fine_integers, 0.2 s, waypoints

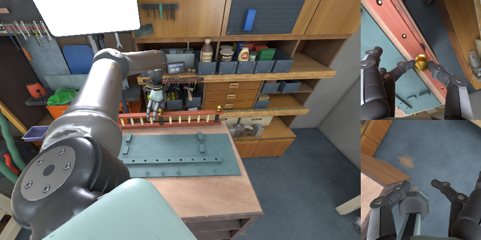R 533 -203 220, 43 -1 -90, -1 -100 0, 40, tips 0 -30 145, 23 102 129, 0 28 147, -23 103 129. L 501 679 134, 0 0 -100, 97 25 0, 19, tips 0 20 144, 23 -78 145, 0 -17 146, -23 -79 145. Base. Head 48 42. Camera 112 65 705, 49 55 -67, 74 -67 0
53310,-20305,22020,30587,-218,6873,4010,0,-2965,14492,2303,10248,12911,0,2815,14661,-2303,10256,12911,50051,67885,13438,-19177,-24865,11,1948,0,2030,14407,2303,-7821,14507,0,-1687,14568,-2303,-7939,14474,0,0,0,8374,7339

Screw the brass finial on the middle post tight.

53273,-20309,22002,30576,-226,6972,4035,0,-2934,14489,2303,10255,12903,0,2893,14651,-2303,10303,12944,50086,67910,13593,-28352,-13519,-73,520,0,-623,13086,2303,-7782,14524,0,2262,12167,-2303,-7891,14497,-26,23,1,8370,7340
